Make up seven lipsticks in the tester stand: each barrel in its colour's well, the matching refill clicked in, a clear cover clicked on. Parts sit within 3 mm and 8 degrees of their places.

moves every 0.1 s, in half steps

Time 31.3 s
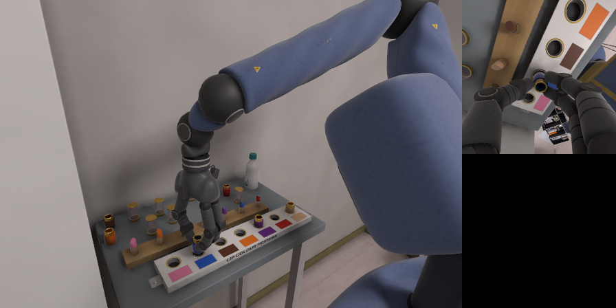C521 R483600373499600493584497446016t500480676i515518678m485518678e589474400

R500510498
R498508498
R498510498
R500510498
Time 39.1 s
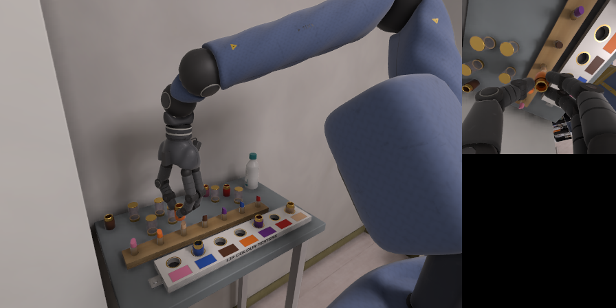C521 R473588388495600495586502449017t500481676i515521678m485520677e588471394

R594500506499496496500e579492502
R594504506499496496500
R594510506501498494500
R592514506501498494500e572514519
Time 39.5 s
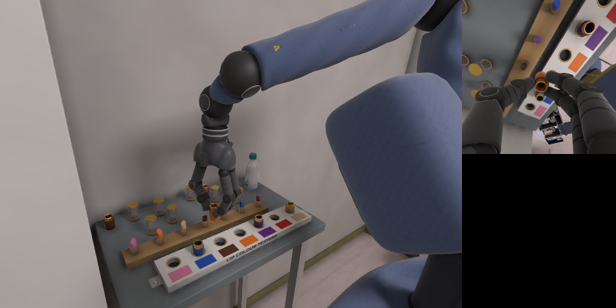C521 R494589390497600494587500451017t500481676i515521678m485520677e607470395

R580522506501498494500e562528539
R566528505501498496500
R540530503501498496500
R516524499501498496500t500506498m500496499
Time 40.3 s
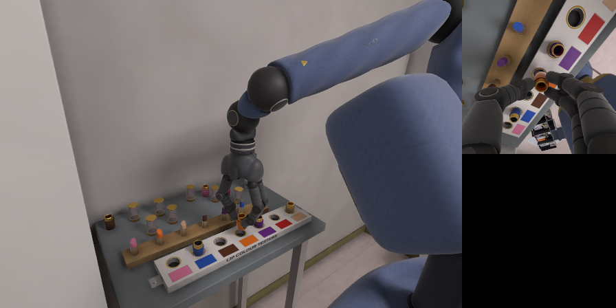C521 R510597391500600495588497453017t500481676i515521678m485520678e618475402

hold
R498502498499500508500
R498504498496500513500
R500506500496500510500
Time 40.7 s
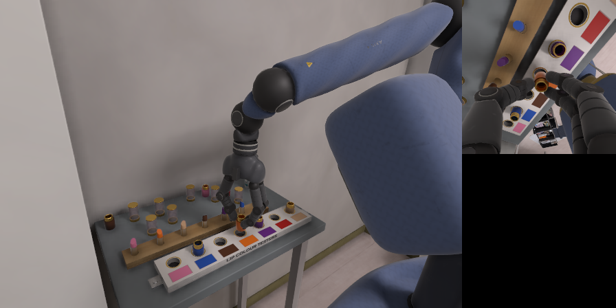C521 R510598391495600493588501453017t500481676i515521678m485520678e622478405

R498508498
R497508495
R499508496
R500510498
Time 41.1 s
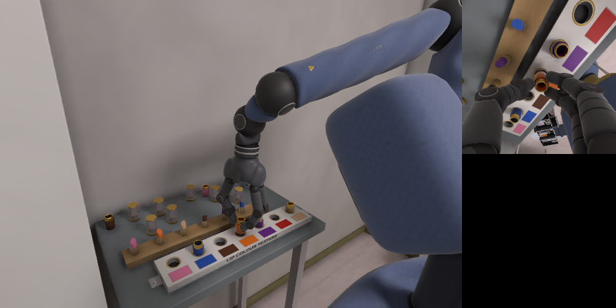C521 R509600391494600493588502453017t500481676i515521678m485520678e622479407

R500510498
R498508498
R498508498e499502504
R498510498e499502504
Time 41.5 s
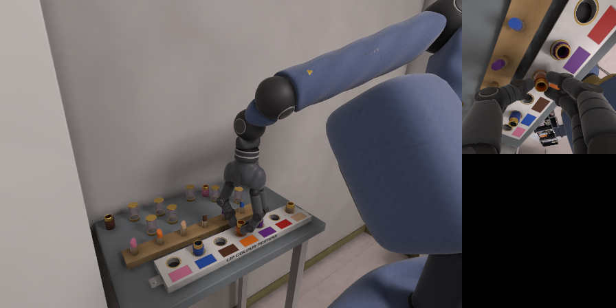C521 R510603391494600493588502453017t500481676i515521678m485520678e621480408

R498508498e499504506
R500508498e501506508
R500506498e501504506
hold
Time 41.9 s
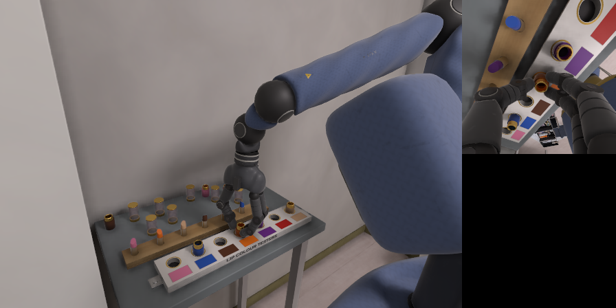C521 R509605391494600493588502453017t500481676i515520678m485520677e620480408

R498498498t500506499i500495499m500496499
hold
Rt500506498i500495498
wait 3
Rt500503499i500496499m500497499
Rt500501500i500499500m500499500
Rt500499500i500501500m500501500
Rt500498500i500503500m500503500
Rt500497500i500504500m500504500
Rt500493500i500505500m500505500
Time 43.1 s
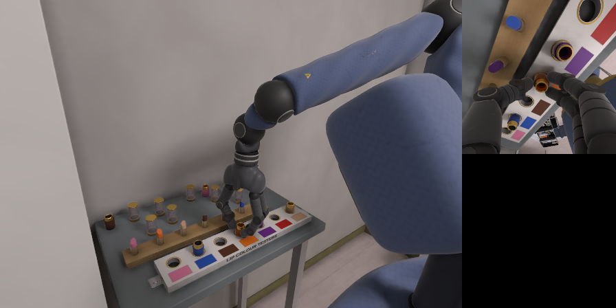C521 R509605391494600493588502453021t500479677i515523678m485522678e620480408

R500498498i500505500m500505500
Ri500502500m500502500
hold
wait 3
R498490498t500498500i500501500m500501500
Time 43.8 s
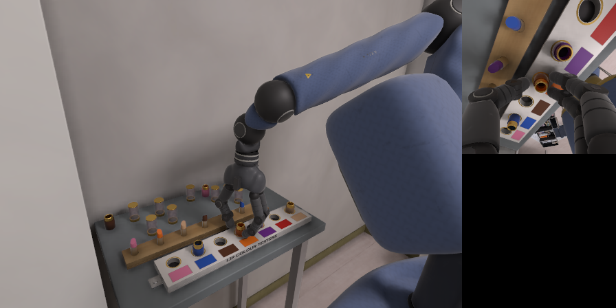C521 R510605391494600493588502453031t500473677i515527678m485526678e620480408

R498480498
R500470498
R496464497
R478462498502498502500m500501500
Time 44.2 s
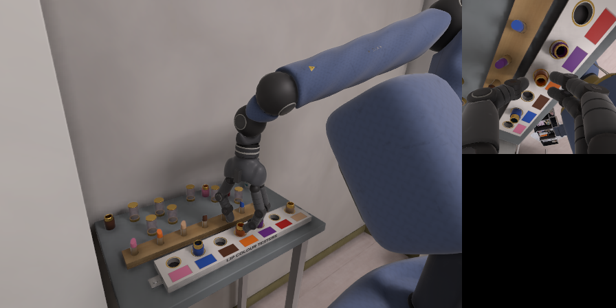C521 R509599391494600493588502453034t500471677i515527678m485527678e623479406

R457466501
R431474502504498503500e449486489
R412482503505496505500e429486488
R404486503507494505500
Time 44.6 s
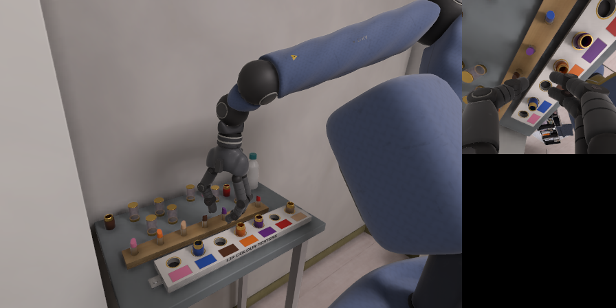C521 R495593393492600495589505455034t500471677i515527678m485528678e611475403

R404490503507496507500
R404494503505496507500
R404494505505496507500e422500492
R404494503507496507500e423498487
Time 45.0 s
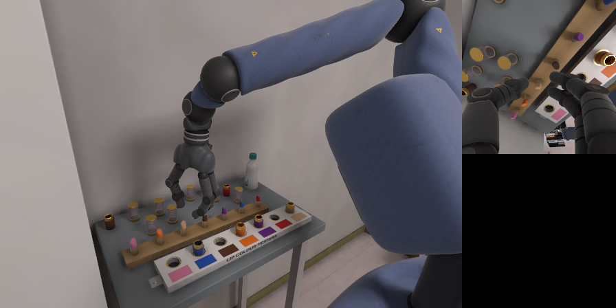C521 R474591395488599498591510459034t500471677i515527678m485528678e593475402

R404496503507496507500e425504489
R404500505507496507500e424508491
R402500505507494507500e422510490
R402502503507494507500e425512489
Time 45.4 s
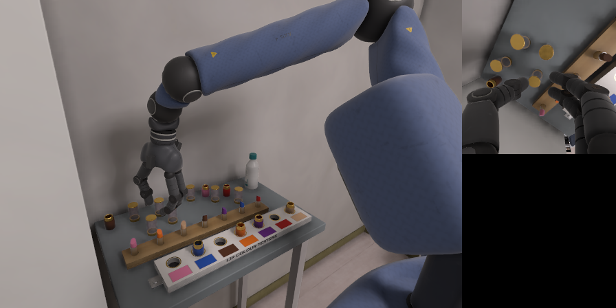C521 R452591396484599503592516463034t500471677i515527678m485528678e575475398

R404504503507496507500e425516489
R406508506507496507500e425520489
R406510506507496507500e427520487
R414514503507496507500e433522490
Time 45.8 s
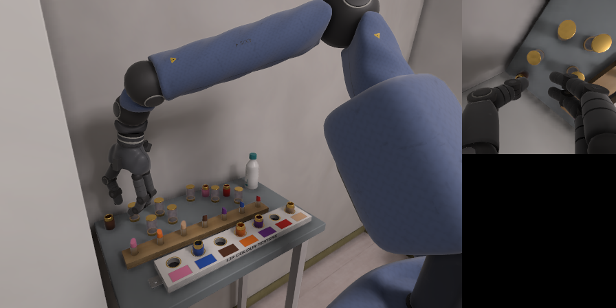C521 R430593398480598506592521467034t500471677i515527678m485528678e557479395

R429518502507496507500e444522494
R449518501505496507500e462518499
R469512501503498507500
R488506500
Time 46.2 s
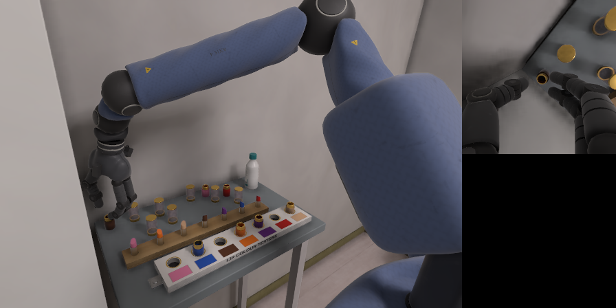C521 R419597399477597509592525470034t500471677i515527678m485528678e548483393

hold
hold
hold
R500510498
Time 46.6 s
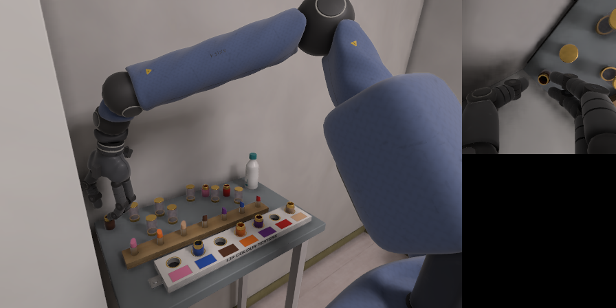C521 R418597399475597509592526470034t500471677i515527678m485528678e548483394

R500520498
R500526498
R501526496t500504500i500497500m500496500
R501522496t500505500i500496500
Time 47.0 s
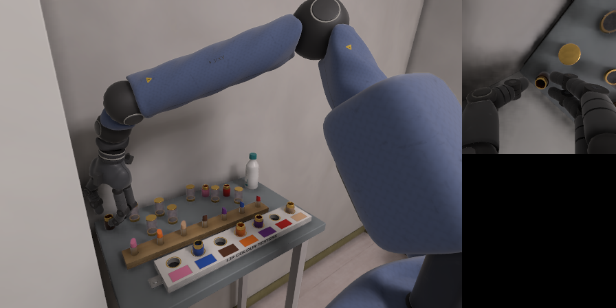C521 R418603399475597509592526470034t500471677i515527678m485527678e546485396

R498514498t500505500i500496500m500496500
R500506498t500505500i500496500m500496500
R500500498t500505500i500496500m500496500
Rt500505500i500496500m500496500
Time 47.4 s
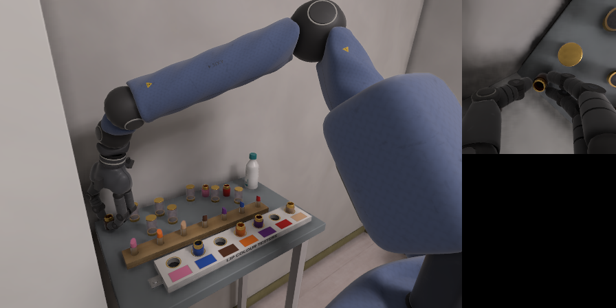C521 R418605399475596509592526470022t500478677i515522678m485522678e545486397

Rt500505500i500496500m500496500
Rt500501500i500496500m500496500
Rt500502499i500499500m500499500
Rt500505498i500498499m500498499
Rt500509497i500496498m500496498
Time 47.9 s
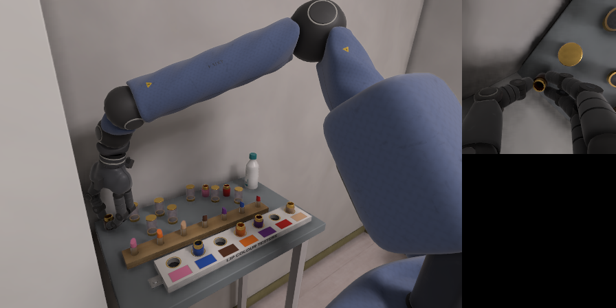C521 R418605399475596509592526470018t500480677i515520678m485520678e545486397

Ri500495498m500495498
R500492498t500508497i500494498m500494498
R500486498
R500478498
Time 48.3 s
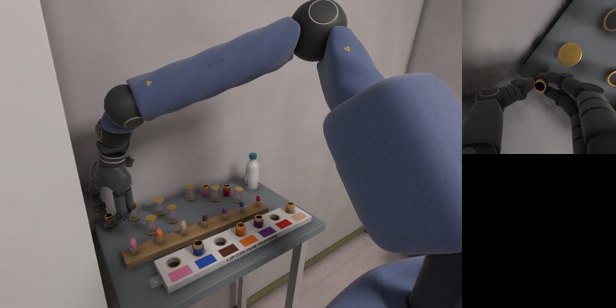C521 R418604399475596509592526470016t500482676i515520678m485520678e546485396

R500472498
R509460497500508498500
R521452494498516498500e520478481
R551450487496526497500
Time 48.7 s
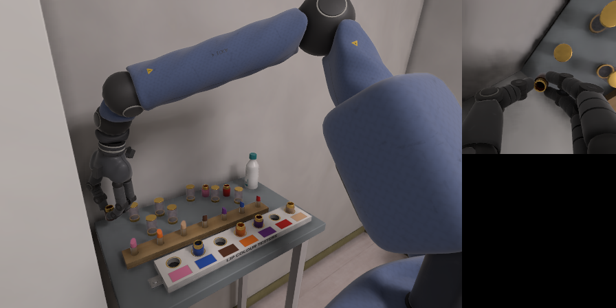C521 R420597399476597510591525466016t500482676i515520678m485520678e549482393

R580456482495532495500
R595466480495536495500
R599478479495536495500
R601486479495536493500e565484509
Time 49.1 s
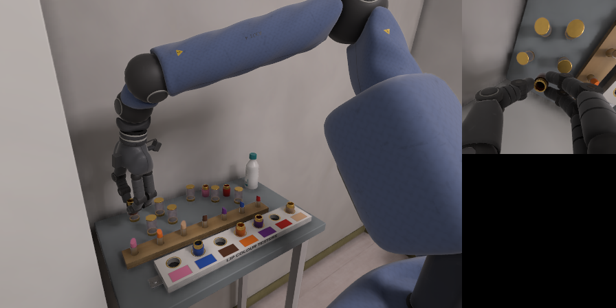C521 R437589395481597511580522444016t500482676i515520678m485520678e564476395

R601490477493538493500e565486509
R601494477493538493500e565490513
R601496477493536493500e564492515
R601500477493536493500e564496515
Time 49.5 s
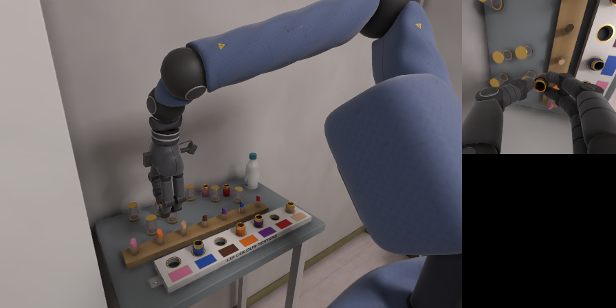C521 R463587390488599511559516421016t500482676i515520678m485520678e580473397

R601502477495536493500e566500518
R601508477493536493500e566504520
R599514479493538493500
R589522481493538493500
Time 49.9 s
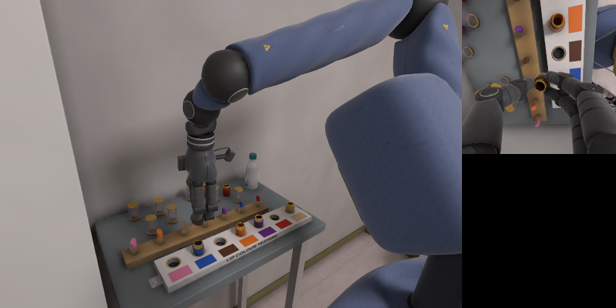C521 R486589385494599509535511407016t500482676i515520678m485520678e596474401

R574530485493534493500
R547532488495528493500
R522528492497520495500e499512516
R505516495498510498500
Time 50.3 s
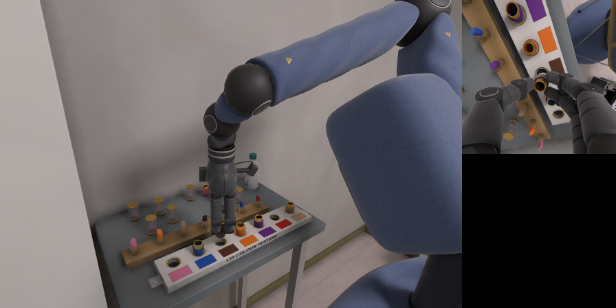C521 R497596382499600506514506401016t500482676i515520678m485520678e601477406

R500504498498504498500
R500498498
hold
R498498498504500501500
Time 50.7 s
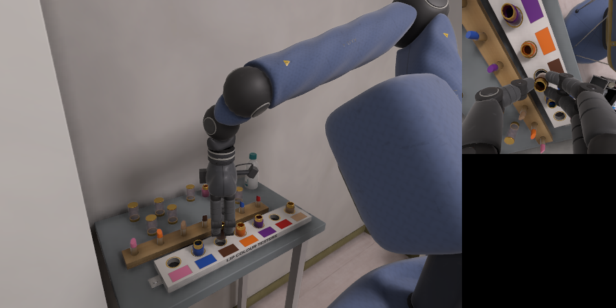C521 R497597382500600505512505401016t500482676i515520678m485520678e601477406

R499502496515500505500
R499504494527498507500
R499502494521498506500
hold
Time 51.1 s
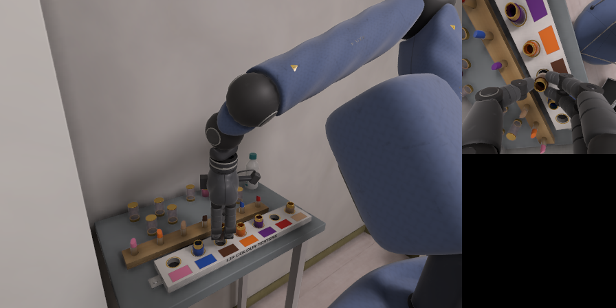C521 R497597382496598518513519403016t500482676i515520678m485520678e598473400

hold
hold
hold
R499500496
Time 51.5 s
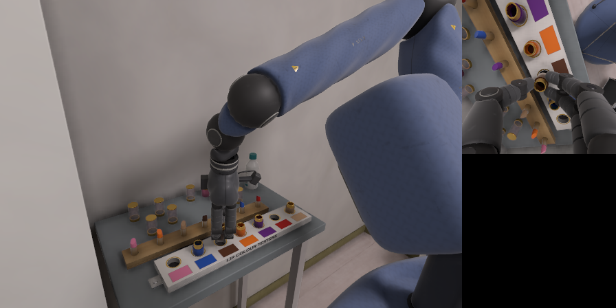C521 R497598382496598519513520403016t500482676i515520678m485520678e598473400

R501504496
R500508498
R498508498
R498508498
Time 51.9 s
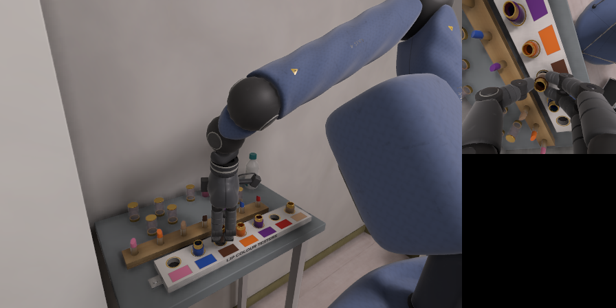C521 R497599382496598519513520403016t500482676i515520678m485520678e597474401

R500510498e496502501
R500510498t500506498i500493498m500493498
R499510496
R498510498
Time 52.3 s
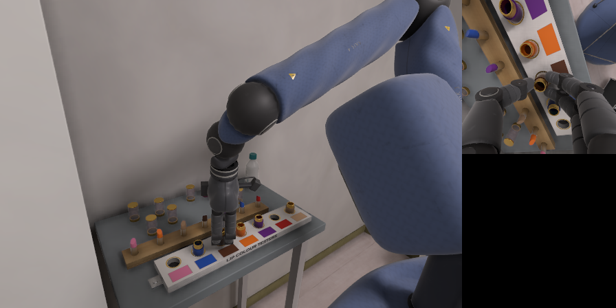C521 R497602382496598519513520403016t500481676i515520678m485520678e596474402

R500508498
R500508498
R498508498
R498504498
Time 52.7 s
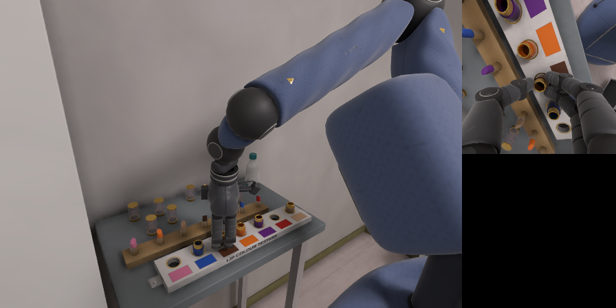C521 R497604382496598519513520403016t500481676i515519678m485520678e595475403

R500498498
hold
R498498498
hold
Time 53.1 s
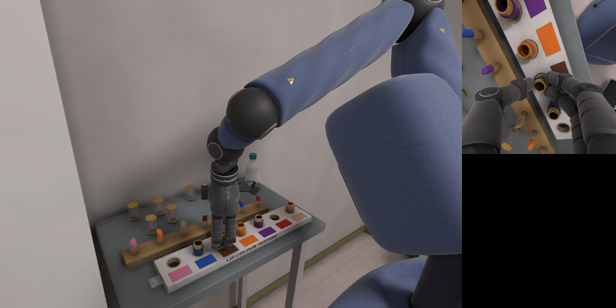C521 R497604382496598519513520403016t500481676i515519678m485519678e595475403

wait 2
Rt500505498i500496498m500496498
Rt500502500i500499500m500498500
Rt500499500i500501500m500501500
Rt500498500i500502500m500502500
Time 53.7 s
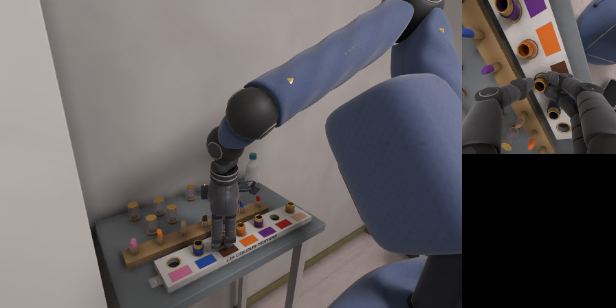C521 R497604382496598519513520403017t500481677i515520678m485520678e595475403

Rt500497500i500503500m500503500
Rt500496500i500504500m500504500
Rt500493500i500506500m500505500
Rt500495500i500503500m500503500
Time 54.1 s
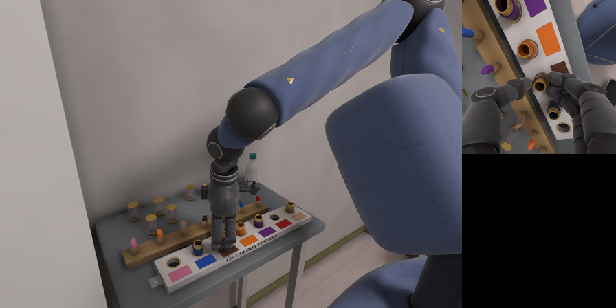C521 R497604382496598519513520403028t500475677i515525678m485525678e595475403

Ri500502500m500502500
hold
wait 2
R498490498
R498482498
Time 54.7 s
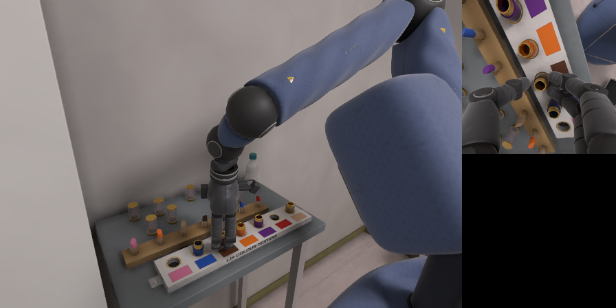C521 R497603382496598519513520403030t500473677i515526678m485526678e595475403

R501474496
R500468498t500502500i500498500m500498500
R493462505496502499500t500503499
R483460515492504499500t500502500
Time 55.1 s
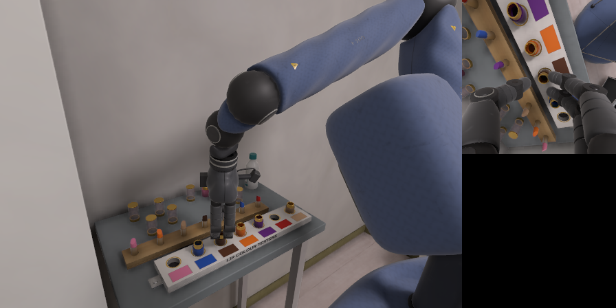C521 R496595383496598517512518402027t500475676i515524678m485524678e599474401

R466470535489506496500t500503500m500498500e496508511
R451480550487508496500t500500501m500499500e478516521
R451492550484508497500e474522530
R458500543484508497500t500499500
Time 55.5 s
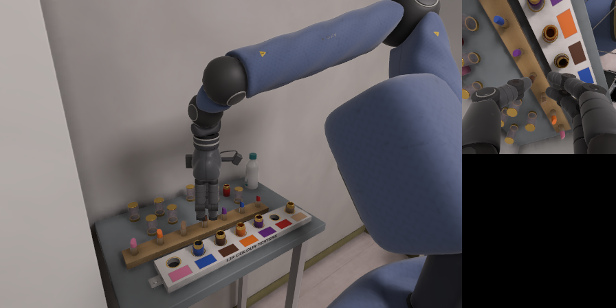C521 R487592394499600505506506400026t500475677i515524678m485523678e595477405

R472502530488506498500
R483504515492504501500
R493502505
hold
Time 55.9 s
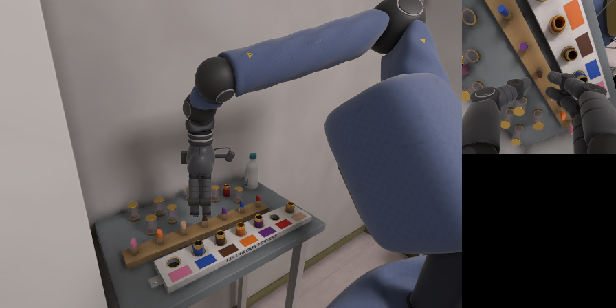C521 R484593397500600500504500400026t500475677i515524678m485523678e593481410

hold
R496512497
R496528497
R498538500
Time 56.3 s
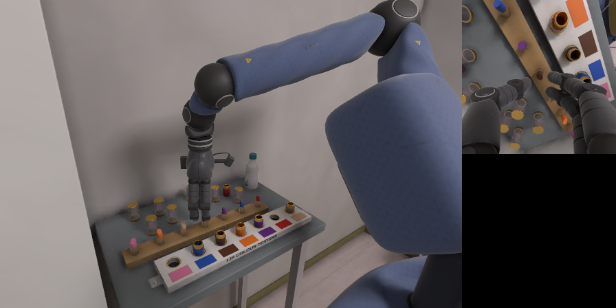C521 R483597397499600500504500400026t500475677i515524678m485523678e591482411

R500540498t500505500i500497500m500496500e487516516
R501532496i500496500m500495500
R499520496t500505500i500496500
R498508498t500505500i500496500m500495500
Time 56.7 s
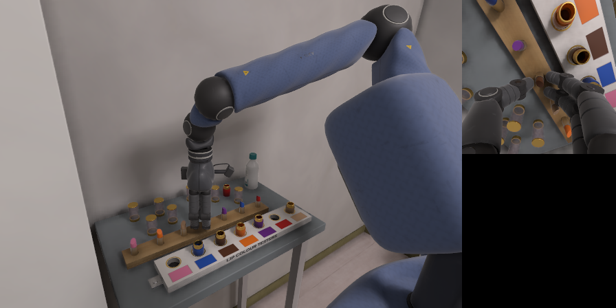C521 R483604397500600500504500400017t500480677i515520678m485519678e589485414

Rt500505500i500496500m500495500
Rt500505500i500496500m500495500
Rt500505500i500496500m500495500
Rt500502500i500499500m500495500
